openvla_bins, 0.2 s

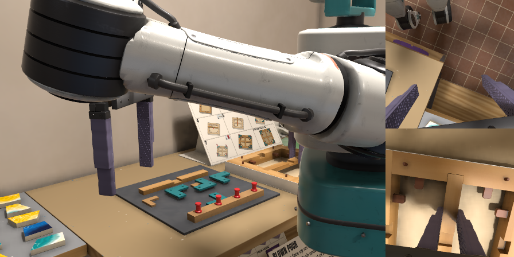R 364 104 1374, 2 97 23, 65 16 -74, 27. L -106 73 654, 2 97 23, -32 22 -92, 128. Base. Camera 458, -2 -97 -23

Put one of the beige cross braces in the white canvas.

128 128 128 128 128 127 75 128 128 128 128 128 128 255 128 128 128
